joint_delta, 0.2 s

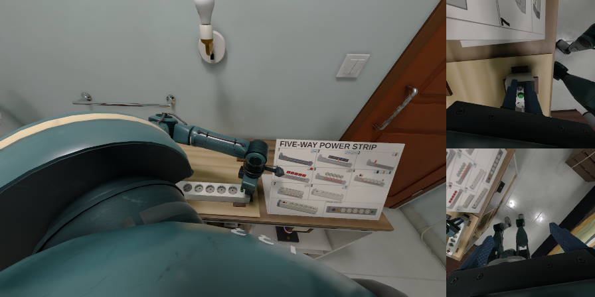R joints 134 48 -104 112 -57 98 -118, 367 -196 437, 0 0 -100, 0 -100 0, 110. L joints 47 53 -72 117 60 -86 -4, 364 215 76, 0 0 -100, -90 -43 0, 15. Torso joints 451. Base. Head 47 45. Camera 85 60 601, 48 52 -70, 73 -68 0

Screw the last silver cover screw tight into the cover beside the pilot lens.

L464493547495489479782500 B500500500
